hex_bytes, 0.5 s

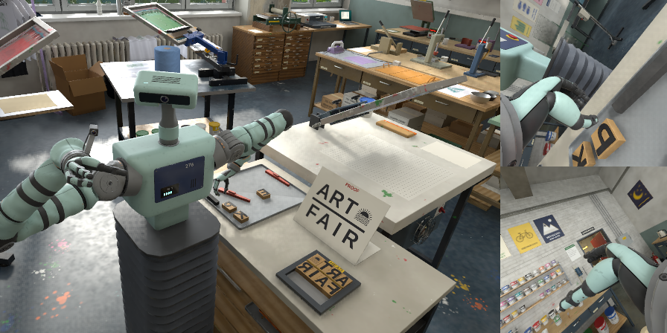R -242 405 640, 93 -3 -38, -36 -35 -86, 81, tips 13 -10 103, 18 89 104, 3 90 105. L -48 1002 1505, 0 97 -26, 76 17 63, 30, tips 13 -18 104, 18 -61 105, 3 -60 105. Base. Camera 1083, 4 49 87, 100 -9 0

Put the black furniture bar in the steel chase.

8077FA7EF800800800000800800800800800800800800800CB97EA7F364B6C7878A0F800800800800800800800800800800800800
